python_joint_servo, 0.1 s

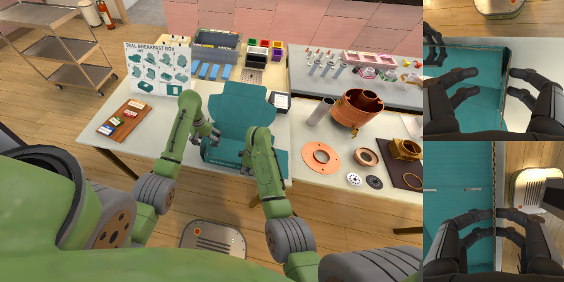R joints -18 -27 74 50 137 123 -25, 435 -82 826, -3 -1 -100, -100 0 3, 0, tips 19 -6 129, 18 7 132, -18 7 131, -18 -7 130. L joints -3 -22 82 49 65 -136 -32, 479 118 917, 0 -22 -97, 2 97 -22, 47, tips 18 32 131, 18 -32 130, -18 -32 131, -18 32 131. Torso joints 725. Base. Camera 98 15 1557, 52 11 -85, 21 -98 0
right.servo_j([-0.313, -0.465, 1.288, 0.881, 2.397, 2.152, -0.430])
right.gripper.move(0.000)
right.move_thumb(0.019, -0.006, 0.129)
right.move_index(0.018, 0.007, 0.132)
right.move_middle(-0.018, 0.007, 0.131)
right.move_ring(-0.018, -0.007, 0.130)
left.servo_j([-0.059, -0.393, 1.430, 0.849, 1.132, -2.379, -0.565])
left.gripper.move(0.047)
left.move_thumb(0.018, 0.032, 0.131)
left.move_index(0.018, -0.032, 0.130)
left.move_middle(-0.018, -0.032, 0.131)
left.move_ring(-0.018, 0.032, 0.131)
torso.move(0.725)
base.move(0.000, 0.000, 0.000)

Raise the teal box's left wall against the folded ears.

right.servo_j([-0.309, -0.461, 1.284, 0.877, 2.402, 2.151, -0.434])
right.move_thumb(0.019, 0.009, 0.117)
right.move_index(0.017, -0.019, 0.113)
right.move_middle(-0.018, -0.021, 0.104)
right.move_ring(-0.018, 0.020, 0.106)
left.servo_j([-0.168, -0.365, 1.409, 0.830, 1.078, -2.328, -0.501])
left.move_thumb(0.018, 0.032, 0.130)
left.move_index(0.018, -0.031, 0.130)
left.move_middle(-0.018, -0.032, 0.130)
left.move_ring(-0.018, 0.030, 0.131)
